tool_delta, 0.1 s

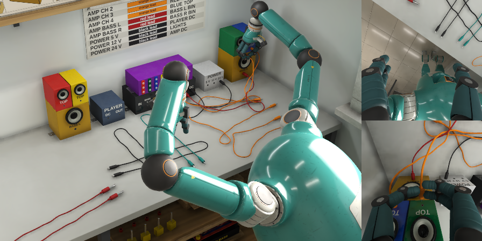R 303 1089 2102, -11 98 14, -81 -1 -59, 4, tips 0 -11 129, 12 9 130, -12 10 131. L -2 974 1325, 0 100 0, 45 0 89, 126, tips 0 75 145, 12 -74 147, -12 -74 147. Base. Camera 1231, 1 56 83, 100 -2 0

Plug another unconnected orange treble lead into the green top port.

R495500501500500499496t500513491i500490495m500487493 L500500500 B500500500
